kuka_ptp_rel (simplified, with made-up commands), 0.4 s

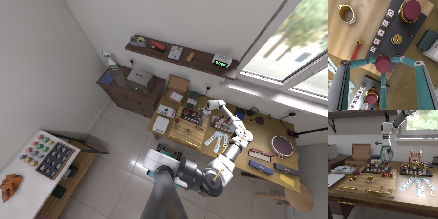R joints 73 33 -100 61 -94 66 -148, 614 -196 104, 0 0 -100, 100 -4 0, 54, tips 0 -34 199, 29 17 199, -29 17 199. Torso joints 505. Base. Camera 34 15 1258, 39 17 -91, 38 -92 -1

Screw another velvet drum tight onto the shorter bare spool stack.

PTP_REL {A1 -0.06, A2 0.08, A3 0.01, A4 -0.01, A5 0.03, A6 -0.05, A7 0.11}
GRIP(45.6)
SET_thumb({thumb_x 0.0, thumb_y 4.9, thumb_z 0.0})
SET_index({index_x -4.3, index_y -2.1, index_z 0.0})
SET_middle({middle_x 2.9, middle_y -2.0, middle_z 0.0})
